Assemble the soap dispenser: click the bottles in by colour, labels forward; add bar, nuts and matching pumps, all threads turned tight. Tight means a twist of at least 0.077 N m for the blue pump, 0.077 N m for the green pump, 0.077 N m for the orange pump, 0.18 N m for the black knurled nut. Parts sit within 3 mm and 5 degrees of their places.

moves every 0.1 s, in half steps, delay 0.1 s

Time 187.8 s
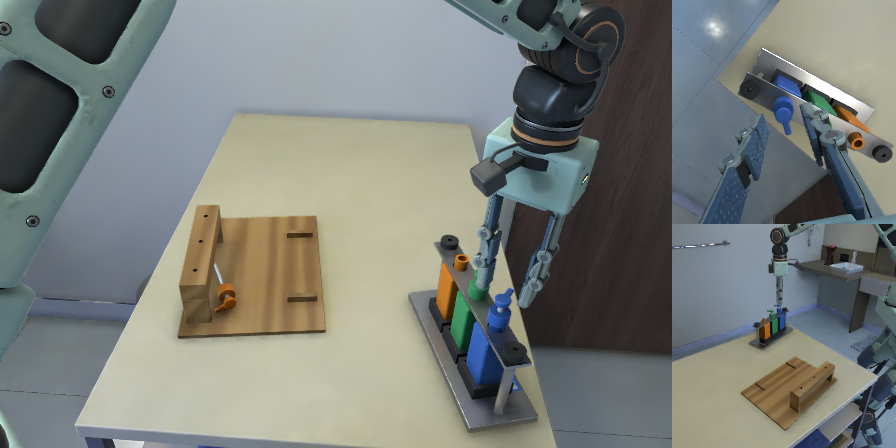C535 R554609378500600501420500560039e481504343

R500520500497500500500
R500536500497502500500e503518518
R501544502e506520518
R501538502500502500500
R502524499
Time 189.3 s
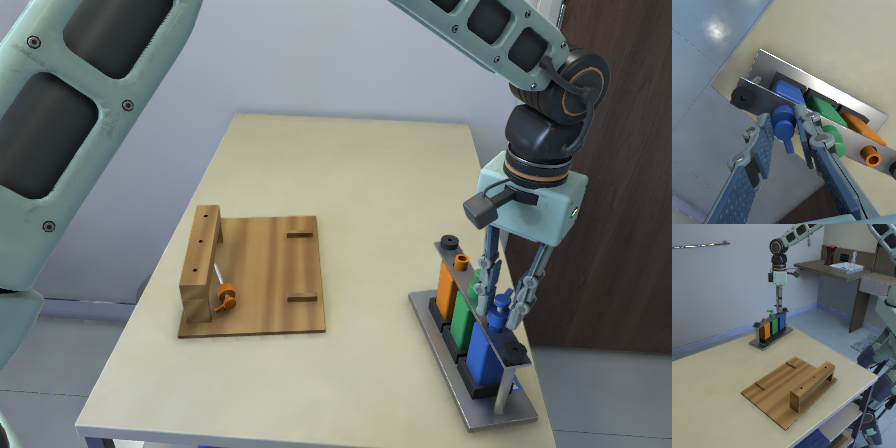C535 R554619378500600500421500561025e483508346

hold
R500500500500548500506
R499502498502594499500
R499502498500612500500
R500502500500614500500
R500502500500614500500e479520532
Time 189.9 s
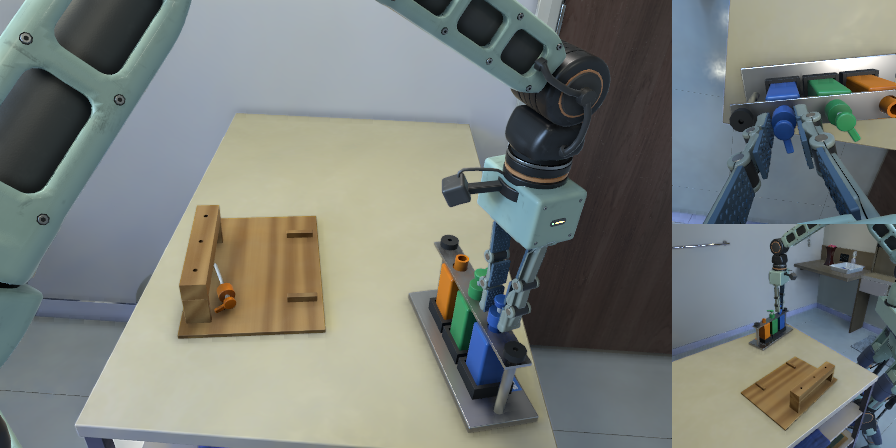C535 R554619378500600500485500599026e480511351

R500502500499614498500
R500502500499612498500
R500502500500614500500
R500502500500614500500
R500502500500614500500e484526529
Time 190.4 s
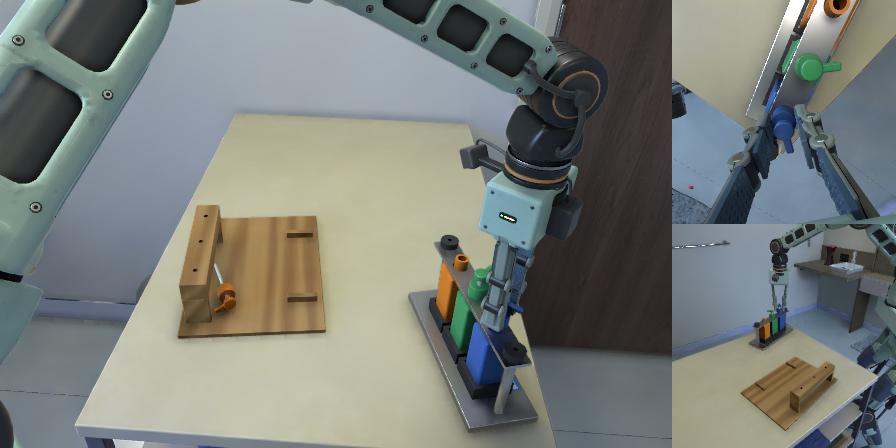C535 R554619378501600501579499561026e475516358

R500502500500614500500
R500502500498612501500
R500502500498614501500
R500502500500616500500e486528525
R500502500500614500500
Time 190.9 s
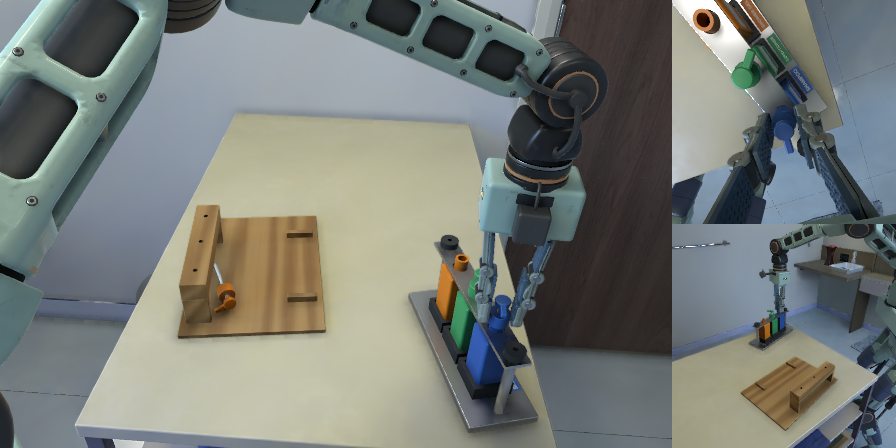C535 R554619378501600501592500460026e471523365

R500502500498606501500
R500502500500568500500
R500502500500524500500
hold
hold
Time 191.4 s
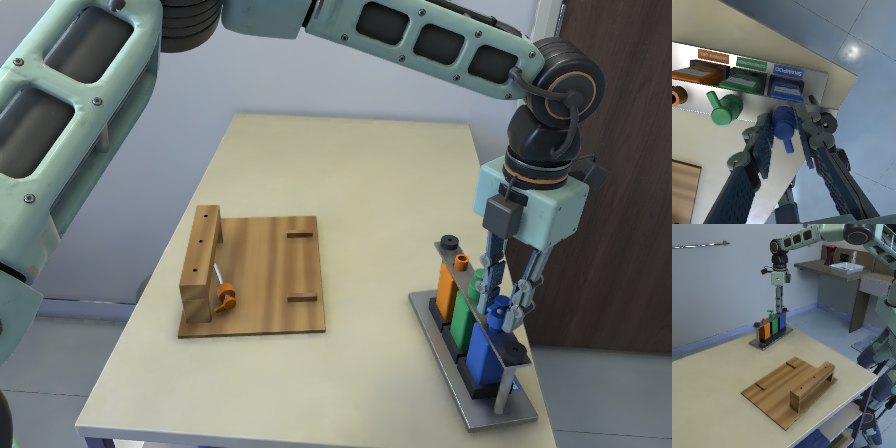C535 R554620378501600500560500420026e470526367

R500502500500498500510
R500502500500500500508
R500502500500500500500
R500500500
R500492500500492500500
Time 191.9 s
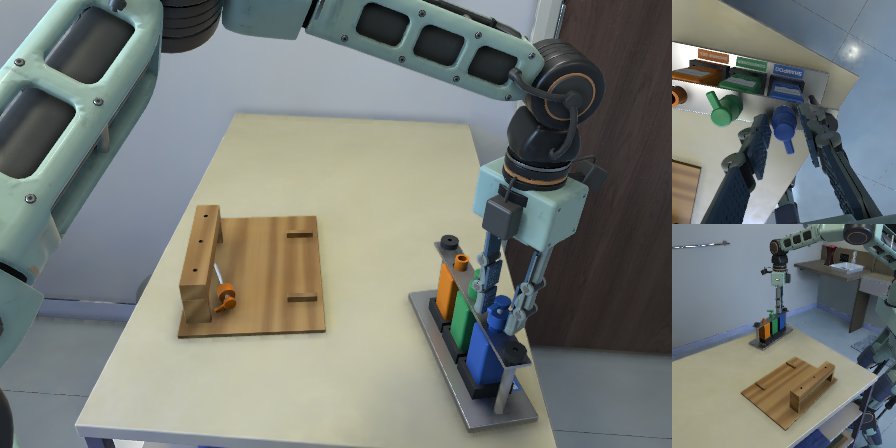C535 R554620378501600500561500421034e470526367

R500462500500450500500e498476487
R500436500500406500500e499458474
R499450498500384500500e505456469
R499482498498380501500e512466472
R501500502498380501500e514474475
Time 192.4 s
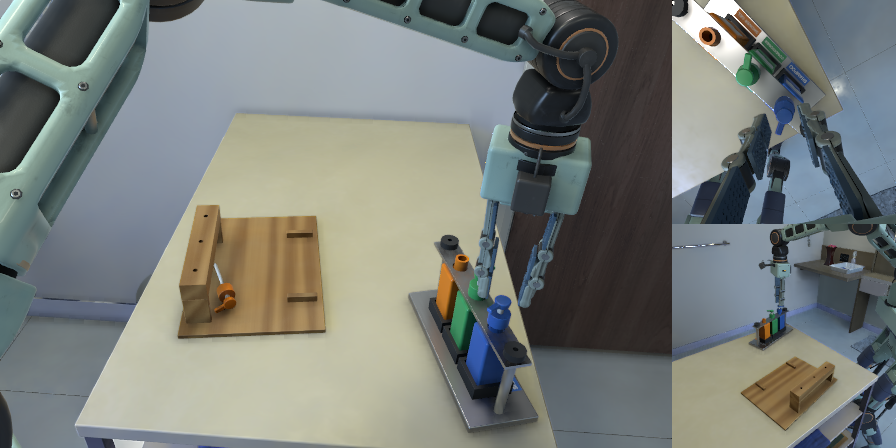C535 R554610377501600500599499489034e470517361

R501500502500382500500
R500498500500380500500
R502500499500380500500
R500500500501380502500e515482477
R500500500501380502500
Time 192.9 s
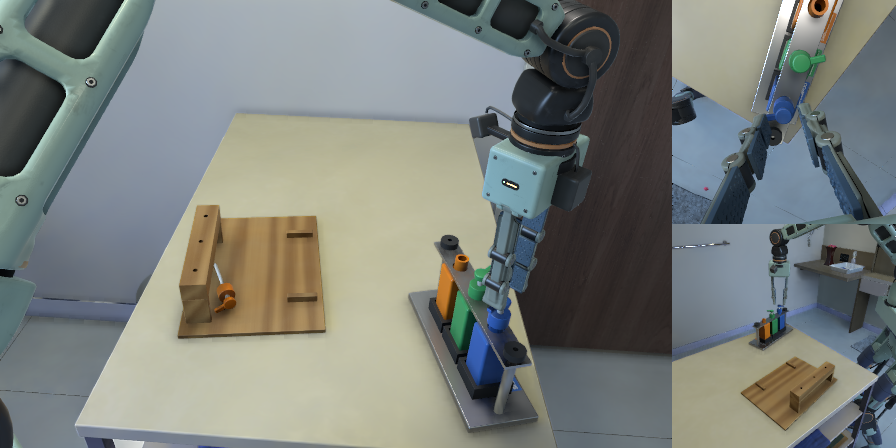C535 R554610377500600500544500590034e474511354

R500500500500380500500
R500500500500382500500
R500500500500380500500
R500500500500380500500
R500500500500380500500e515490477
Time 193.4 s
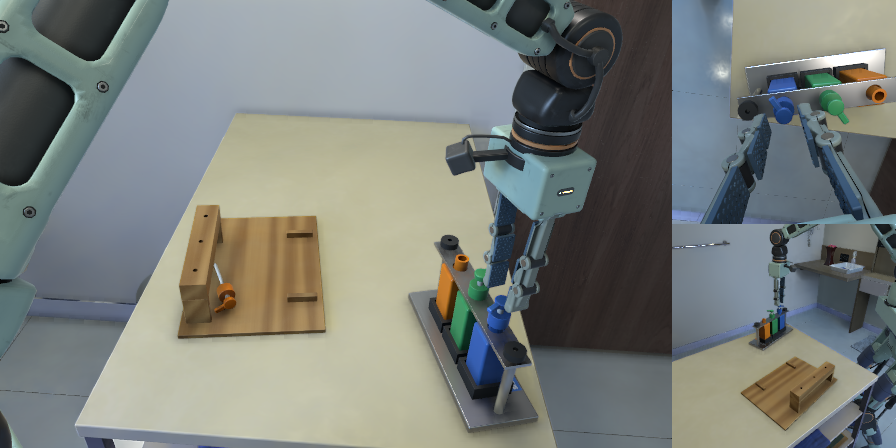C535 R554610378501600500439500579034e479506346

R500500500500380500500
R498500501500382500500
R500498500500382500500
R500500500500380500500
R500500500500380500500
